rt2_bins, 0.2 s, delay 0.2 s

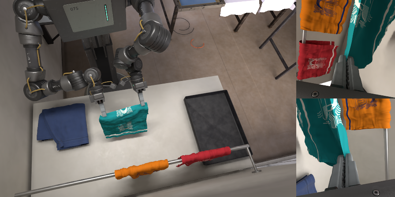R 557 -67 1131, 82 1 -58, 58 0 82, 2. L 556 140 1131, 82 0 -57, -57 0 -82, 2. Base. Camera 918 -15 2089, -36 18 -91, 31 95 7

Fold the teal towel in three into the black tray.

0 128 128 128 128 128 128 246 128 128 128 128 128 128 254 101 127 144
